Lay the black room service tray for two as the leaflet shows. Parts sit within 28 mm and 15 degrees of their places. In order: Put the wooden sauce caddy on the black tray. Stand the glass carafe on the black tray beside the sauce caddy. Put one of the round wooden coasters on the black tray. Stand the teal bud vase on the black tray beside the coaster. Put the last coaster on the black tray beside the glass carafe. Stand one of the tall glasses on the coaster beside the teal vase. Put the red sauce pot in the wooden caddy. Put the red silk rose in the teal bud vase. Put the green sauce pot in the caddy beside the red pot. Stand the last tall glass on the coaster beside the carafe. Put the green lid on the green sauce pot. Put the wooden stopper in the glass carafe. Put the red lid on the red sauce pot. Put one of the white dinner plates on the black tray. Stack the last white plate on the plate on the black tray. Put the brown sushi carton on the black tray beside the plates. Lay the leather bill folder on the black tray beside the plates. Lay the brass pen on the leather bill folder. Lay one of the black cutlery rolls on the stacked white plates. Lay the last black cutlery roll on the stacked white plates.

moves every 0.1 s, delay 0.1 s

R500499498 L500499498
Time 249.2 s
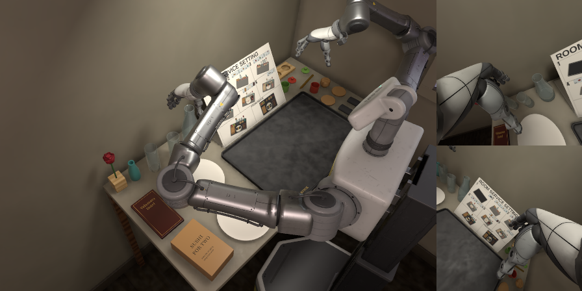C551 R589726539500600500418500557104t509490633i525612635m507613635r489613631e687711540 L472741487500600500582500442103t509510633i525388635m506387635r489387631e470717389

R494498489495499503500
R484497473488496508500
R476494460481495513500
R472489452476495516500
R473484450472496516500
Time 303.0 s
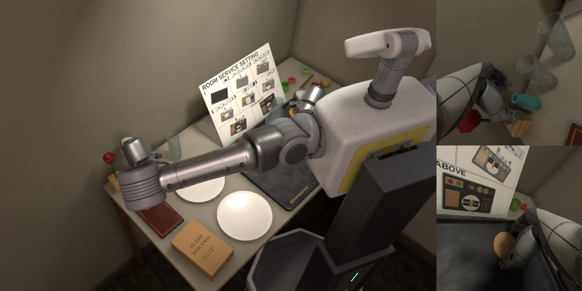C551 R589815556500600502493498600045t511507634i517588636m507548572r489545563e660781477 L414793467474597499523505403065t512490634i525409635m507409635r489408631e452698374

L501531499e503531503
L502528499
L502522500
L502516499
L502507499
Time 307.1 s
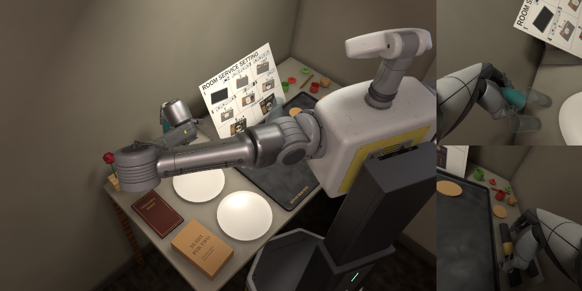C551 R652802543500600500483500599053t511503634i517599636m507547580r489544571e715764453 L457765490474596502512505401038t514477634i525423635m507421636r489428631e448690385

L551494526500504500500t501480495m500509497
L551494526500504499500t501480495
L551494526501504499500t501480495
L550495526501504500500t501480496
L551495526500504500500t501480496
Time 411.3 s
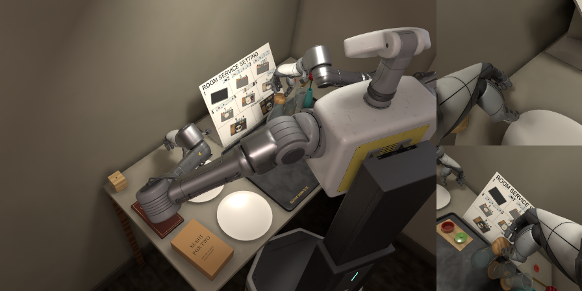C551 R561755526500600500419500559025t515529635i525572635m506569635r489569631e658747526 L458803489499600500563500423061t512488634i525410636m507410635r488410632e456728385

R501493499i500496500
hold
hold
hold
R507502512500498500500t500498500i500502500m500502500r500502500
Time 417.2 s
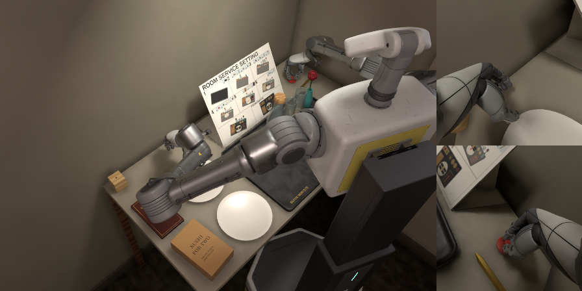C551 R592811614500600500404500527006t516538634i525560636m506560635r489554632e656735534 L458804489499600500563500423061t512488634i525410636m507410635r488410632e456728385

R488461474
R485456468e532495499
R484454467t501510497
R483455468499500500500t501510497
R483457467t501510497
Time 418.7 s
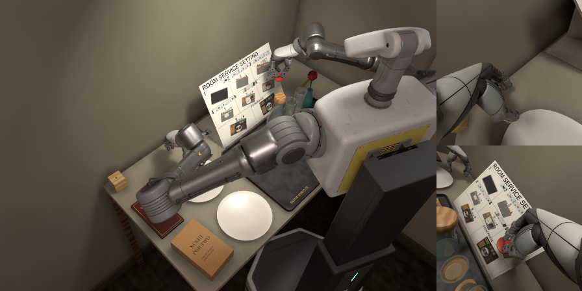C551 R560761556500600500404500528006t516538634i525560636m506559635r489554632e667734533 L458804489499600500563500423061t512488634i525410636m507410635r488410632e456728385

R475481452t500510497
R475484452t500510497
R476496453t500510497
R477511454t500510497
R479525458t500510497
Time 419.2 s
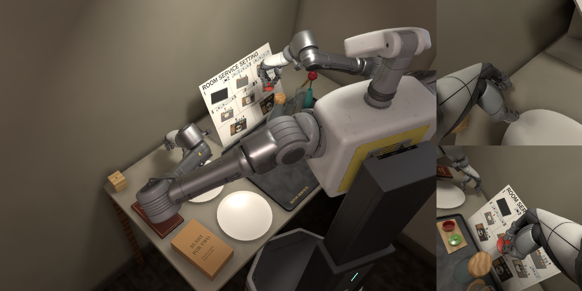C551 R547756532500600500404500528006t516538634i525560636m506559635r489554632e652739532 L458804489499600500563500423061t512488634i525410636m507410635r488410632e456728385

R480533461t500510497
R482538463t500510497
R482539463t500510497
R482539464t500510497
R482539464t500510497i499493497
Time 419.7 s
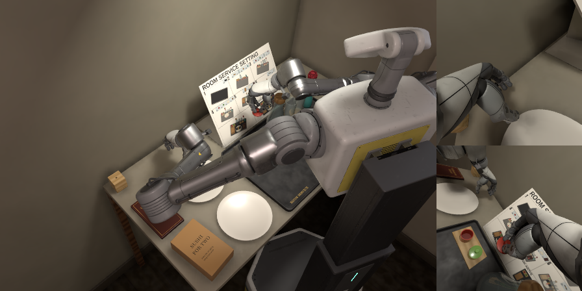C551 R536774512501600500404501527006t516538634i525560636m506559635r489554632e642752520 L458804489499600500563500423061t512488634i525410636m507410635r488410632e456728386

R483537466t500510497
R484533468t500510497
R487528473t500510497i499493498
R489524477t499510497
R493518483t499510497
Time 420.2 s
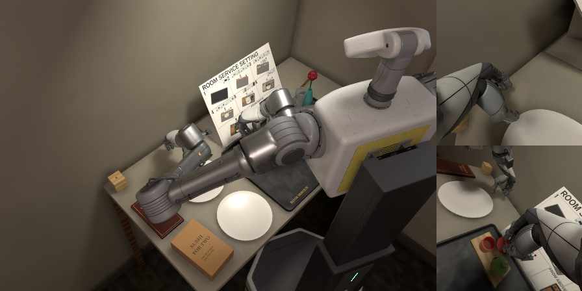C551 R527792496501600500404501527006t516538634i525560636m507559635r489554632e634762508 L458804489499600500563500423061t512488634i525410636m507410635r488410632e456728386

R495513488t499510497
R498506493t499510497
R500501497t499510497
Rt499510497
Rt499510497
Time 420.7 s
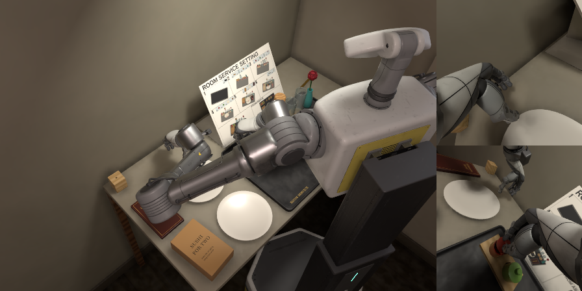C551 R525797492500600500404500527006t516538634i525560636m507559635r489554632e633764506 L458804489499600500563500423061t512488634i525410636m507410635r488410632e456728386

Rt499510497
Rt499510497
Rt499510497
Rt499510497
Rt499510497
Rt499510497
Rt499510497
Rt499510497
R501500500t499510497
Rt499510497e499497504
R502499500t499510497
Rt499510497
Rt499510497
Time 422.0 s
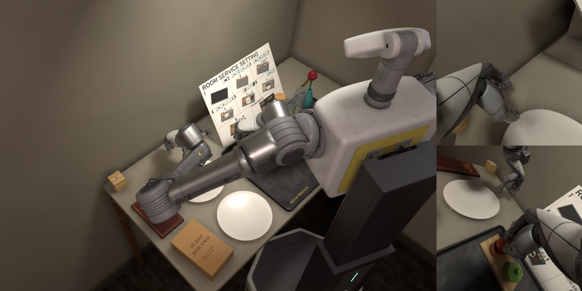C551 R525797492500600500404500527006t516538634i525560636m507559635r489554632e633763507 L458804489499600500563500423061t512488634i525410636m507410635r488410632e456728386

Rt499510497
R500500500t499510497
R499501500t499510497
R499504501t499510497
R500507500t499510497
R501509500t499510497
R502509499t499510497
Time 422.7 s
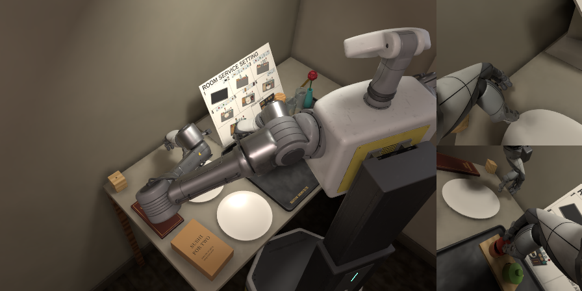C551 R524800492500600500404500527006t516538634i525560636m507559635r489554632e633764506 L458804489499600500563500423061t512488634i525410636m507410635r488410632e456728386

R502507499t499510497
Rt499510497
Rt499510497
Rt499510497
Rt499510497
Rt499505499i499496499m500498499
R501500500t500501500i500499500m500499500
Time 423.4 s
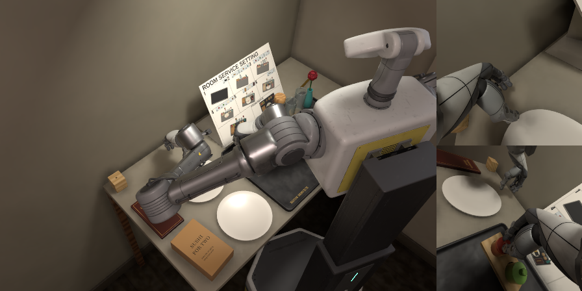C551 R524802492500600500404500527006t516538634i525560636m507559635r489554632e634765505 L458804489499600500563500423061t512488634i525410636m507410635r488410632e456728386

R501501500t500499500i500501500m500501500r500501500
hold
Rt500500499i500502500m500502500r500502500
Rt500499500i500502500r500502500
Rt499496500i500506500m500506500r500506500
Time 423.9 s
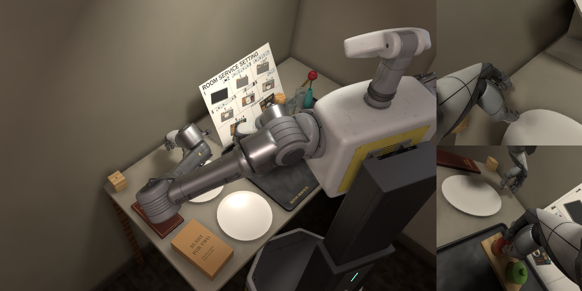C551 R524803493500600500404500527010t516536634i525562636m507561635r489556632e634765505 L458804489499600500563500423061t512488634i525410636m507410635r488410632e456728386

Rt499492500i500512499m500512500r500510500
R501493499t499494500i500509500m500510500r500513500
R501481499500501500500t500498500i500504500m500505500r500511500
R501472499500503500500
R501470499500506500500m500499500
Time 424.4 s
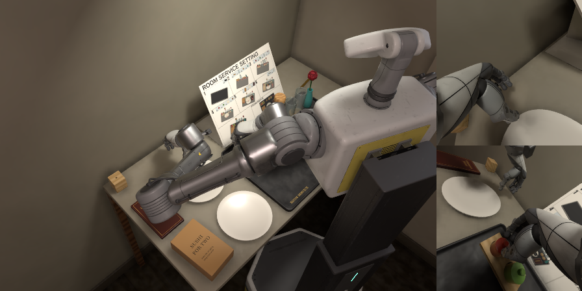C551 R524798493500600500404500528026t515529634i525572636m507572635r489571632e633764506 L458804489499600500563500423061t512488634i525410636m507410635r488410632e456728386

R501476499500506500500
R501488499
hold
hold
B499500501
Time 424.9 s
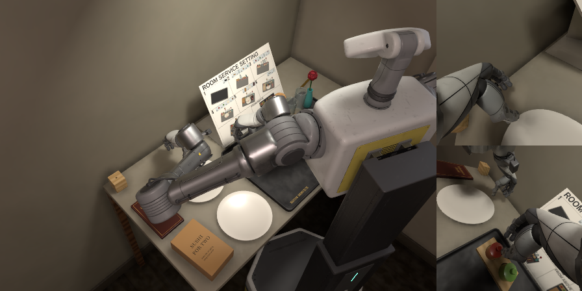C551 R524790492500600500406500534025t515530634i525571636m507571635r489572632e631763506 L458804489499600500563500423061t512488634i525410636m507410635r488410632e456728386

B491497509
B477493523
B463487539
B453484549
B449482552
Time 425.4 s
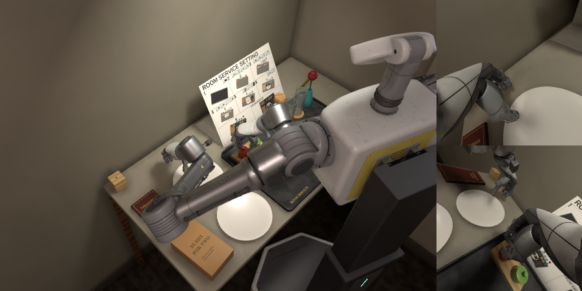C551 R525791473500600500403501525025t515530634i525571636m507571635r489572632e630763497 L460804463499600499571500429061t512488634i525410636m507410635r488410632e468728359

B452484549
B463487539
B478493524
hold
hold
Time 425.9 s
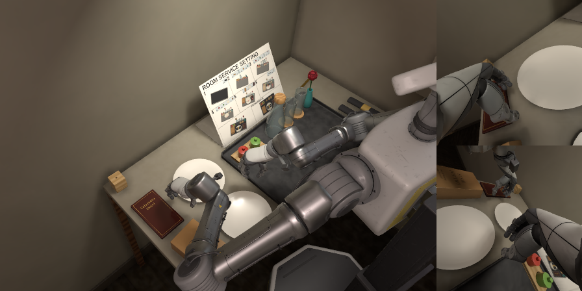C551 R530790449500600500401500513025t515530634i525571636m507571635r489572632e630763486 L466803432499600500578501438061t512488634i525410636m507410635r488410632e486728331

hold
hold
hold
hold
hold
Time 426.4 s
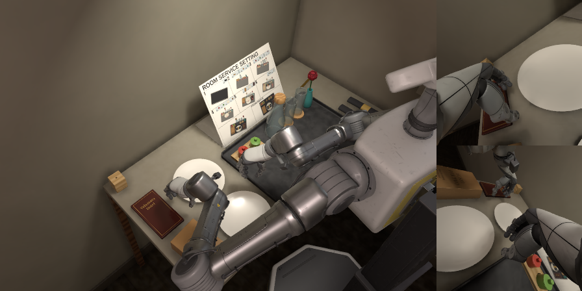C551 R529790450500600500401500513025t515530634i525571636m507571635r489572632e630763486 L466803433499600500578500438061t512488634i525410636m507410635r488410632e486728331

hold
hold
hold
R495502506499505500500 L495500507503503497500
R488506514498510500500 L488503514505506494500
